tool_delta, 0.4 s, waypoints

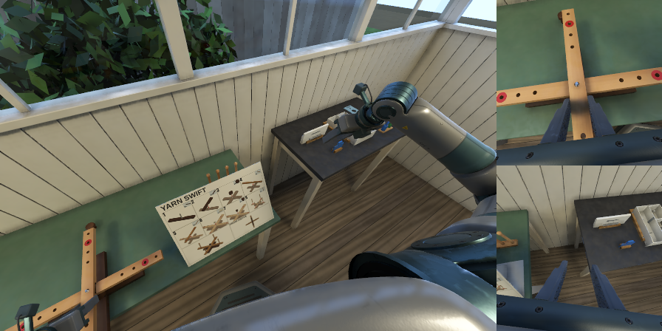R 328 446 516, -9 87 49, 98 0 19, 50. L -526 725 21, -25 86 44, 87 0 50, 36. Base. Head -16 50. Camera 805, 0 76 65, 100 0 0

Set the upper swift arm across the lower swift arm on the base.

R500500500 L493500512500500499464 B500500500
